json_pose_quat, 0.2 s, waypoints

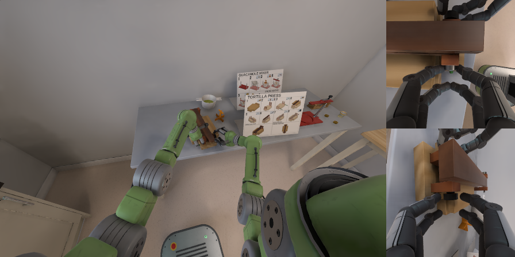R 606 -294 70, 75 40 -53, 55 6 83, 35, tips 18 -25 147, 18 26 147, -18 25 146, -18 -25 146. L 590 -164 68, 10 -30 -95, -99 -12 -7, 18, tips 19 16 147, 18 -18 145, -18 -6 142, -18 6 142. Base. Camera 112 -19 730, 66 -15 -74, -22 -98 0
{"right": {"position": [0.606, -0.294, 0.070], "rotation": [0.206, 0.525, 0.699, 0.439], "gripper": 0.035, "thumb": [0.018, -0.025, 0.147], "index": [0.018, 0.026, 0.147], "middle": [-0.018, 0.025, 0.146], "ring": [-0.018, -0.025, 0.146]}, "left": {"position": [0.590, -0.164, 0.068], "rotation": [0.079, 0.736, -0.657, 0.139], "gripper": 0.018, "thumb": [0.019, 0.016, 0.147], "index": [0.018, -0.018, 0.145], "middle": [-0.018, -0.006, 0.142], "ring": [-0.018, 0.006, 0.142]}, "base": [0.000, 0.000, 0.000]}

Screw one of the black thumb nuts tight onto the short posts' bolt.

{"right": {"rotation": [0.206, 0.526, 0.699, 0.439], "gripper": 0.032, "thumb": [0.018, -0.022, 0.147], "index": [0.018, 0.024, 0.147], "middle": [-0.018, 0.023, 0.147], "ring": [-0.018, -0.023, 0.147]}, "left": {"position": [0.590, -0.164, 0.069], "gripper": 0.003, "thumb": [0.019, 0.002, 0.141], "index": [0.017, 0.002, 0.137], "middle": [-0.018, 0.002, 0.138], "ring": [-0.018, -0.002, 0.138]}}
